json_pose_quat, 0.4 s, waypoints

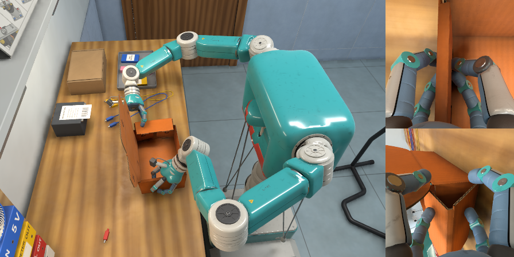R 569 -84 64, -3 90 -43, -66 -34 -67, 62, tips 0 -38 123, 38 0 123, 0 38 123, -38 0 123. L 501 164 25, 62 9 -78, 62 -67 41, 12, tips 0 9 121, 18 0 120, 0 -16 121, -11 0 119. Base. Camera 474 725 958, -11 -65 -75, -99 12 3
{"right": {"position": [0.569, -0.084, 0.064], "rotation": [0.496, -0.793, 0.290, 0.202], "gripper": 0.062, "thumb": [0.000, -0.038, 0.123], "index": [0.038, 0.000, 0.123], "middle": [0.000, 0.038, 0.123], "ring": [-0.038, 0.000, 0.123]}, "left": {"position": [0.501, 0.164, 0.025], "rotation": [0.093, 0.855, 0.398, 0.319], "gripper": 0.012, "thumb": [0.000, 0.009, 0.121], "index": [0.018, 0.000, 0.120], "middle": [0.000, -0.016, 0.121], "ring": [-0.011, 0.000, 0.119]}, "base": [0.000, 0.000, 0.000]}

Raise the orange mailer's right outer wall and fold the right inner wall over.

{"right": {"position": [0.567, -0.080, 0.062], "rotation": [0.487, -0.798, 0.282, 0.218], "index": [0.037, 0.000, 0.123]}, "left": {"position": [0.502, 0.166, 0.013], "rotation": [0.098, 0.853, 0.396, 0.327], "gripper": 0.000, "thumb": [0.000, 0.005, 0.119], "index": [0.013, 0.000, 0.118], "middle": [0.000, -0.012, 0.119], "ring": [-0.012, 0.000, 0.119]}}
